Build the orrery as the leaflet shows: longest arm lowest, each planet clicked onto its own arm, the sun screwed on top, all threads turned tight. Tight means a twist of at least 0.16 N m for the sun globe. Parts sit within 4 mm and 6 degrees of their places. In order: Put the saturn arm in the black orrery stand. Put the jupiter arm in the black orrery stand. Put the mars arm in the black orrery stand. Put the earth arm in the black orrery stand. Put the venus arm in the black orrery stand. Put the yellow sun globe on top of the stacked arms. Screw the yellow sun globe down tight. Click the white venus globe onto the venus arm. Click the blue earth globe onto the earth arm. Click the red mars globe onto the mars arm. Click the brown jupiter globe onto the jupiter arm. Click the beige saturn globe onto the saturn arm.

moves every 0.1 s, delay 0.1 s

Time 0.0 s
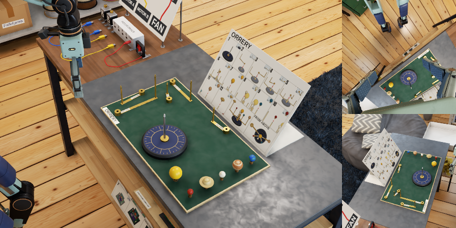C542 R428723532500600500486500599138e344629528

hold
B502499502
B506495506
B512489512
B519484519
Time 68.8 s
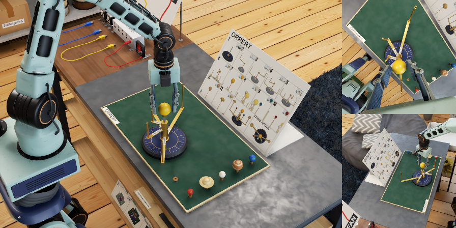C542 R493762547500600500594500535054e426638532

R500500500500440500500
R500500500500440500500
R500500500500440500500
R500500500499440500500e504499493
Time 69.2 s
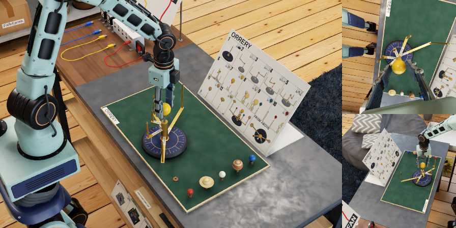C542 R493762547500600500520500598054e428636526

R499500500499440500500
R499501500500441501500
R500500499500440501500
R501500500500440500500
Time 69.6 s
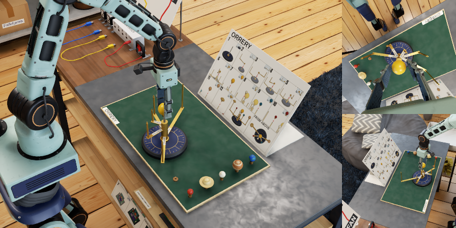C542 R493762547500600500436500577054e431636522

R500500501500440500500
R500500500500441500500
R500500500500441500500
R500500500499441500500
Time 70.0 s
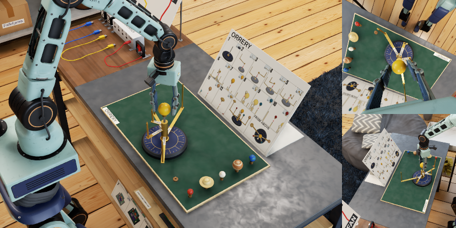C542 R493762547500600500400500509054e433636518

R500500500499441500500
R500500500500441500500
R500500500500441500500
R500500500500441500500
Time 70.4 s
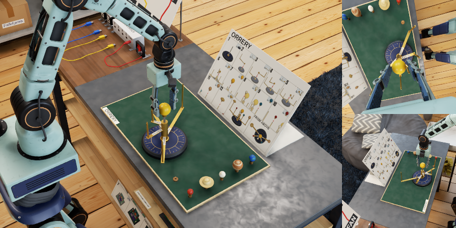C542 R493762547500600500439500421054e435635514

R500501500500441500500
R500501500500439500500e504500494
R500500500500440500500
R500500500500444500500
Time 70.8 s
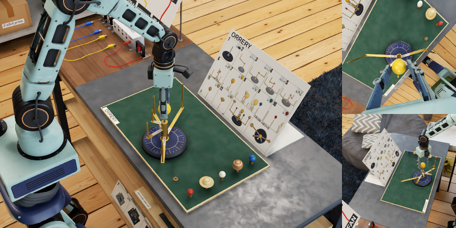C542 R493762547500600500514500401054e436636511

R500500499500466500500
R500500500500488500460
R500500500500498500460
R500500500500500500460
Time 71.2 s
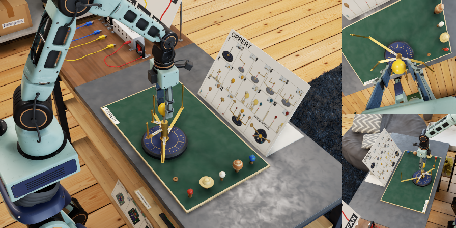C542 R493762547500600500544500410041e437636510

R500500500500501500460
R500500500500501500490
R500500500500500500490
R500500500500504500490
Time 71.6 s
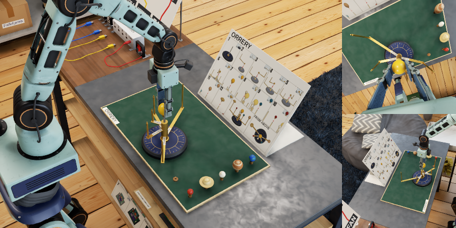C542 R493762547500600500543500410040e437636510

R500500500500525500500
R500500500500547500500
R500500500500557500500
R500500500500560500500
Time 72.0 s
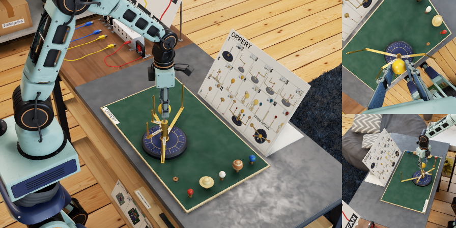C542 R493762547500600500486500401040e436636512

R500500500500560500500
R500500500500560500500
R500500500500559500500
R500500500501560500500
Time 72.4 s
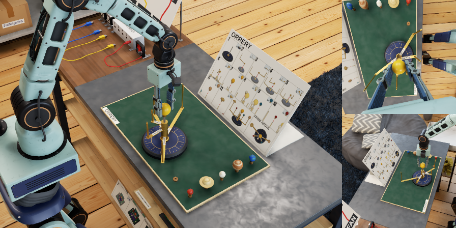C542 R493762547500600500414500449040e434636516

R500500500501560500500
R500500500500560499500
R500500500500559499500
R500500500500560499500
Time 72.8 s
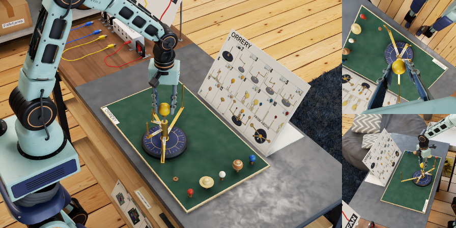C542 R493762547499600500407500536040e433636519

R500500500500559499500e493501512
R500500500500561499500
R500500500500560499500
R500500500500559499500
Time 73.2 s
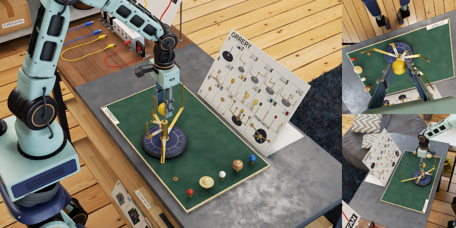C542 R493763547499600500480500598040e430636524

R500499500500559499500
R500499500500560499500
R500499500500561499500
R500499500500560500500
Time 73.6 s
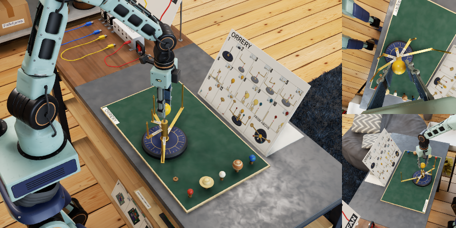C542 R493763547500600500565500576040e428637528

R500499500500559500500
R500499500500559499500
R500499500500560500500e491505517
R500499500500560500500
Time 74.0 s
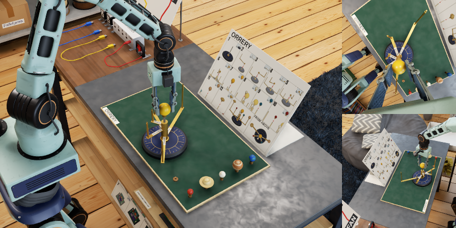C542 R493763547499600500600501508040e425639534

R500499500500560499500
R500499500500559499500
R500499500500560500500
R500499500500556499500
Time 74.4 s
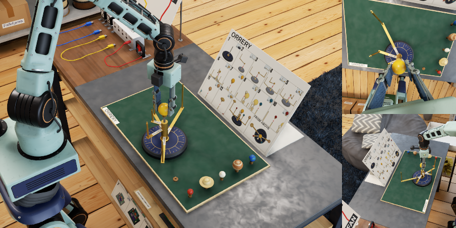C542 R493763547500600500560500420040e422642542

R500499500500534499500
R500499500500511500500
hold
hold
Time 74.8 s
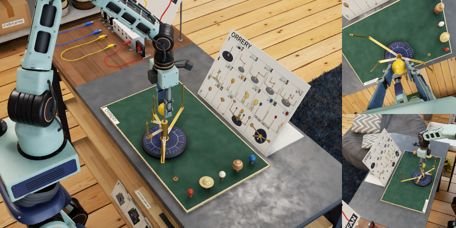C542 R493763547500600500543500410040e420643545

hold
hold
R500498500
hold
hold
R500498500500500500514
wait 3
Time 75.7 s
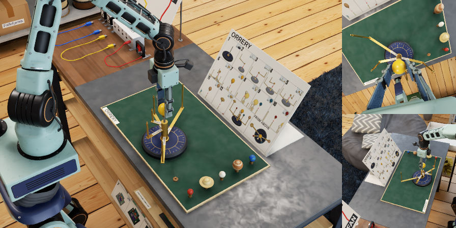C542 R493762547500600500543500410054e420643545

hold
hold
R500500500500487500500
R500500500500463500500
R500500500500446500500
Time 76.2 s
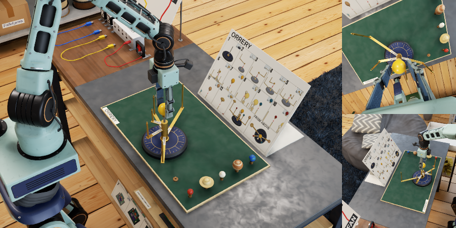C542 R493762547500600500556500417054e421642542

R500500499499442500500
R500500500499440500500
R500500500500441500500
R500500500500441500500
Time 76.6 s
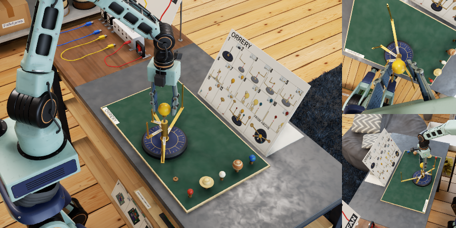C542 R493762547500600500600500491054e425639534

R500500500500440500500
R500500500500439501500
R500500499500441501500
R500500500500441500500
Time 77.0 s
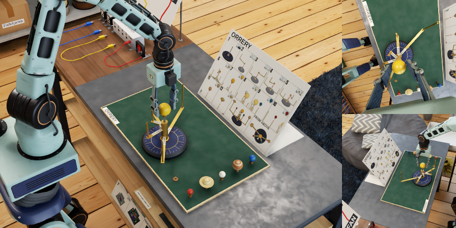C542 R493762547500600500569500573054e428637528

R500500500500442500500
R500500500500440500500e504498493
R500500500500439500500
R499500500499441500500
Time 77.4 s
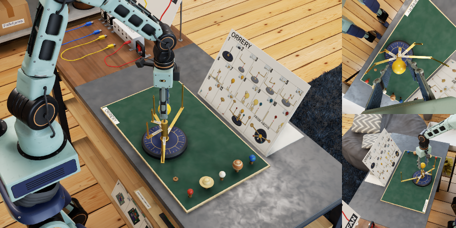C542 R493762547500600500486500599054e430636524

R500500500499441500500
R500500500500441500500
R500500500500441501500
R500500500500440500500
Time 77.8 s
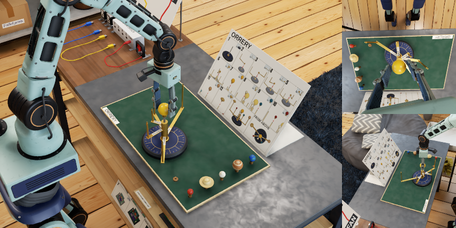C542 R493762547500600500409500541054e432636520

R500500501500441500500
R500500500500441500500
R500500500500440500500
R500500500500440500500
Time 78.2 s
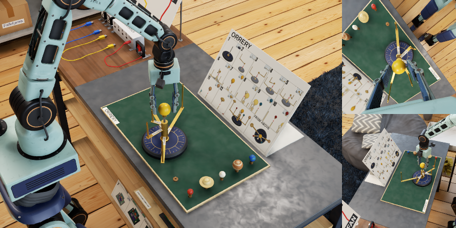C542 R493762547500600500406500465054e434635516

R500500500499440500500
R500500500499440500500
R500500500500440500500
R500500499500441500500e503501493
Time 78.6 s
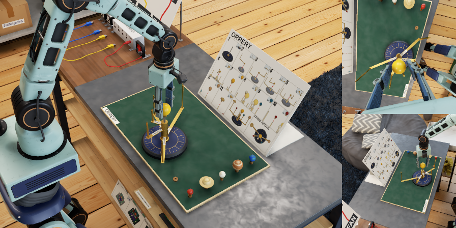C542 R493762547500600500480500402054e436636512

R500500500500440500500
R500500501500454500500
R500500500500477500500
R500500500500495500460
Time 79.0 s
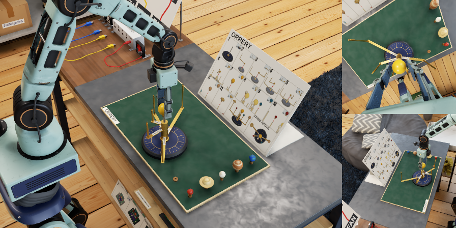C542 R493762547500600500543500410054e437636510

R500500500500500500460
R500500500500501500460
R500500500500500500460
hold
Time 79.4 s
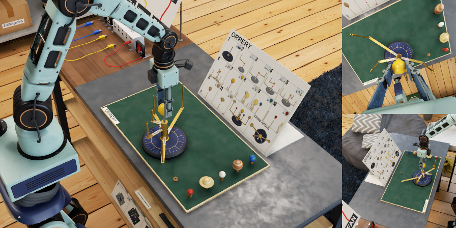C542 R493762547500600500544500410040e437636510

hold
R500500500500514500500
R500500500500538500500
R500500500501554500500
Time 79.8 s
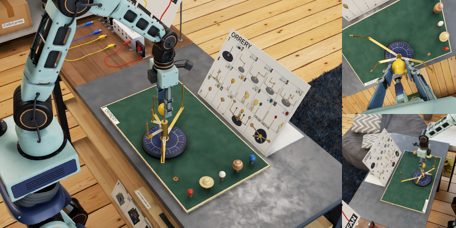C542 R493762547500600500519500402040e437636511

R500500500501558500500
R500500500501560500500
R500500500501561500500
R500500500501561500500
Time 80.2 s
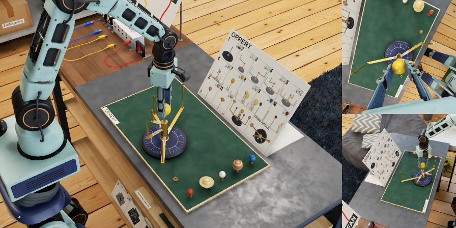C542 R493762547500600500436500423040e435636514

R500500500501560500500
R500500500501560499500
R500500500500560499500
R500500500500560499500e493500511
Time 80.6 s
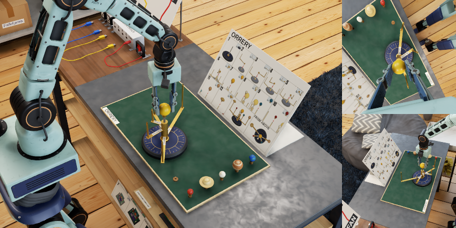C542 R493762547499600500400499491040e433636518

R500500500500560499500
R500500500500559499500
R500500500500561499500
R500500500500561499500
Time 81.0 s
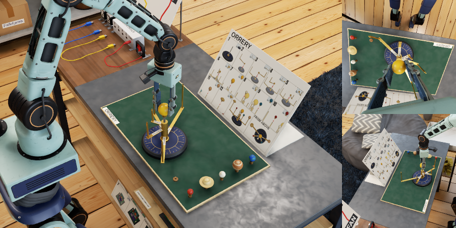C542 R493762547499600500431499572040e431636522

R500500500500560499500
R500500500500559499500
R500500500499559499500
R500500500499560499500
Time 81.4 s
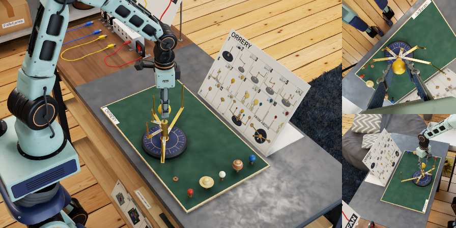C542 R493763547499600501514500599040e429637526

R500500500500559500500e493503515
R500500500500559500500
R500500500499560500500
R500500500500560500500
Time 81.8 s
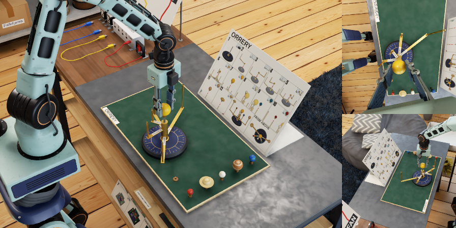C542 R493763547500600500586500551040e426638532

R500500500500560500500
R500500500500560500500
R500500500500560500500
R500499500500561500500
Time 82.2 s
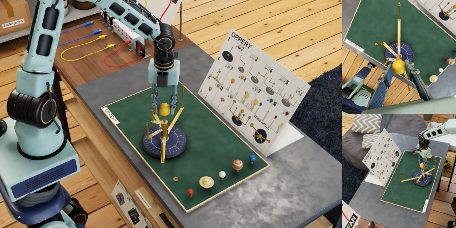C542 R493763547500600500588500453040e423640539

R500499500500559500500
R500499500500547500500
R500499500500523500500
hold
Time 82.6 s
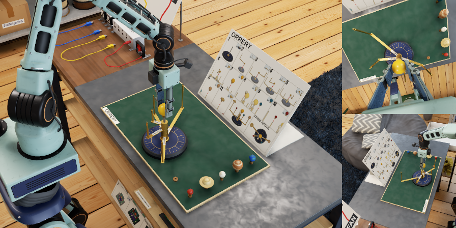C542 R493763547500600500544500410040e421643545

hold
R500499500500500500514
hold
hold
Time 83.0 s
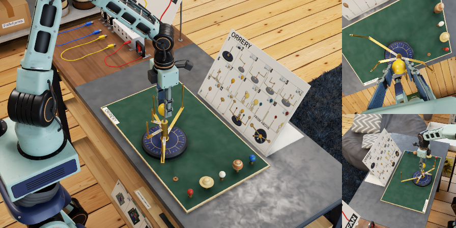C542 R493763547500600500542500409042e420643545

hold
R500501500500495500500
R500501500500475500500
R500500500500453500500
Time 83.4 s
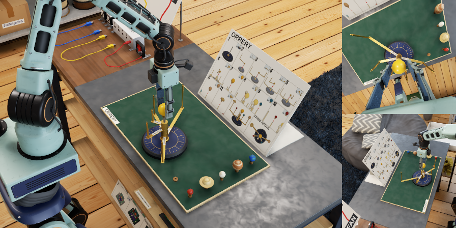C542 R493763547500600500557500418054e421642544

R500499499500443500500
R500500499500440500500
R500500500499440500500
R500500500499441500500
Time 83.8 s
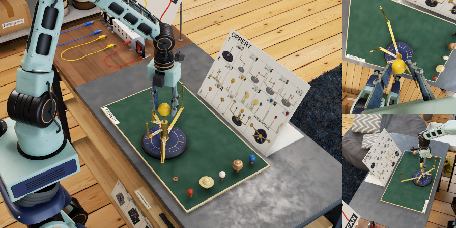C542 R493763547500600500600500491054e425639535

R500500500500440500500
R500500500500440501500
R500500500500440501500
R500500500500442500500
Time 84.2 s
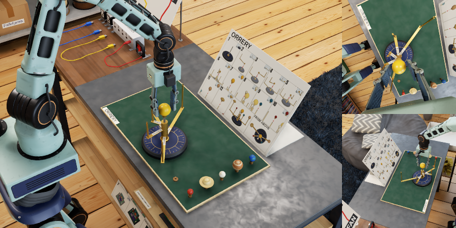C542 R493763547500600500569500572054e428637529

R500500500500441500500e504498491
R499500500500440500500
R499500500500441500500
R500500500500440501500
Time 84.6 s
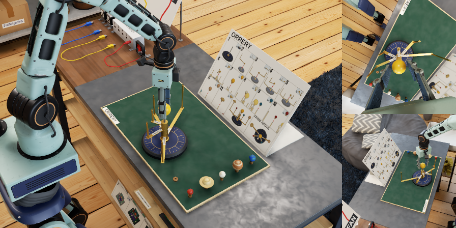C542 R493763547500600500498500600054e429636524

R500500500499441501500
R500500500500440500500
R500500500500441500500
R500500500500439500500
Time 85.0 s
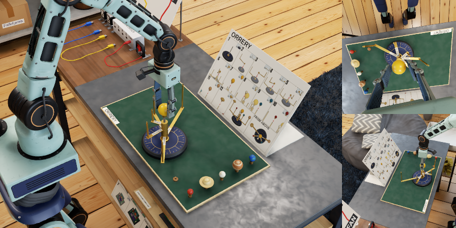C542 R493763547500600500421500561054e432636520

R500500501500440500500
R500500500500440500500
R500500499500440500500
R500501500500440500500
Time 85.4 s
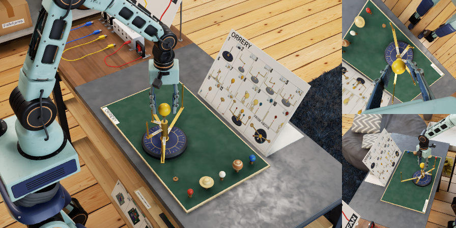C542 R493763547500600500403500476054e434635516

R500500500500440500500
R500500500499440500500e503501495
R500500500500441500500
R500500501500440500500
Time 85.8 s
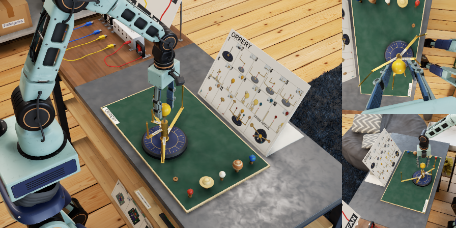C542 R493763547500600500470500405054e436636513

R500500499500441500500
R500500500500444500500
R500500500500465500500
R500500500500487500460
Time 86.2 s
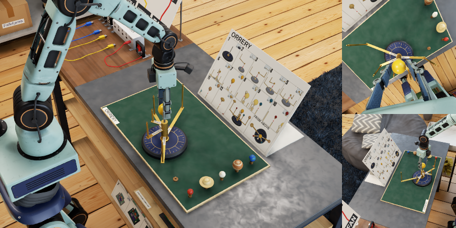C542 R493763547500600500542500409054e437636509

R500500500500498500460
R500500500500500500460
R500500500500501500460
R500500500500501500490
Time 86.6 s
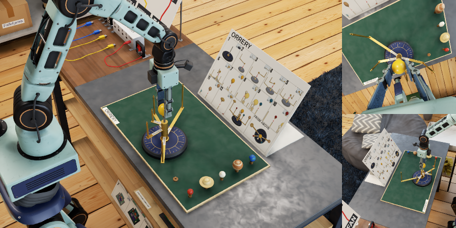C542 R493763547500600500544500410040e438636509

R500500500500500500490
R500500500500504500490
R500500500500523500500
R500500500500544500500
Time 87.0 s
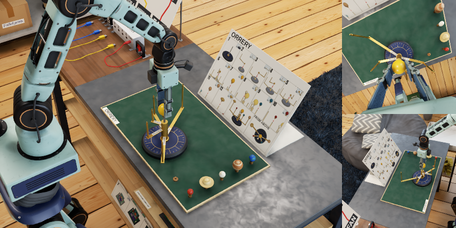C542 R493763547500600500537500407040e437636510

R500500500500554500500
R500500500500555500500
R500500500500557500500
R500500500500556500500
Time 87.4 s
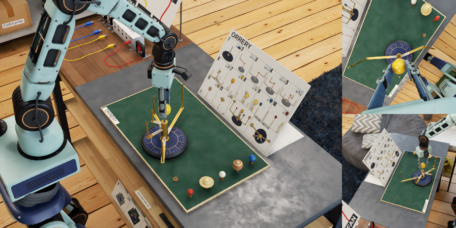C542 R493763547500600500460500408040e435636513

R500500500500556500500
R500500500500555500500
R500500500500555499500
R500500499500557499500
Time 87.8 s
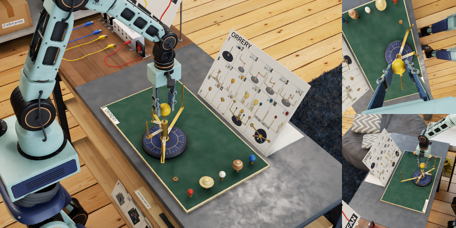C542 R493763547500600500402500478040e434636517

R500500499500557499500e494500511
R500500499500555499500
R500500499500556499500
R500500499500557499500
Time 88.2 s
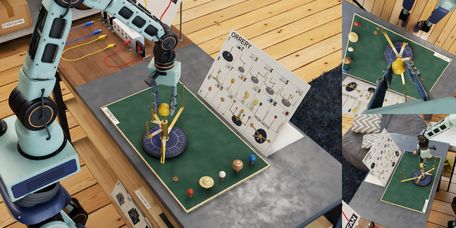C542 R493763547499600500414500550040e432636521

R500500500500555499500
R500500500500556499500
R499500500500556499500
R499500500500556499500
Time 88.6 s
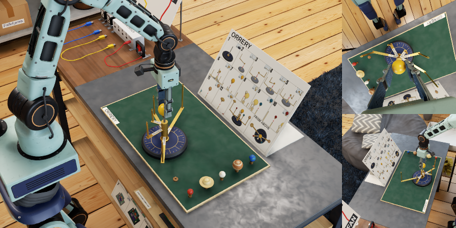C542 R493763547499600500480500598040e430636524

R500500500500555500500
R500500500500556500500
R500500500500556500500e492503515
R500500500500556500500
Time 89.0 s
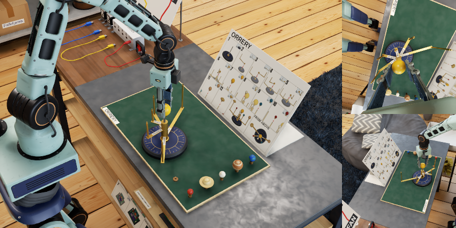C542 R493763547500600500559500580040e428637530

R500500500500556500500
R500500500500556500500
R500500500500556500500
R500500500500555499500
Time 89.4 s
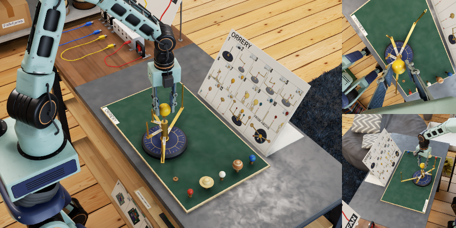C542 R493763547500600500600500499040e425639536

R500500501500556499500
R500500501500556500500
R500499500500555500500
R500499500500551499500
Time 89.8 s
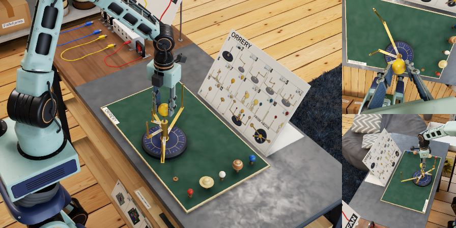C542 R493763547500600500574501432040e422642543

R500499500500533499500
R500499500500513500500
hold
R500499500
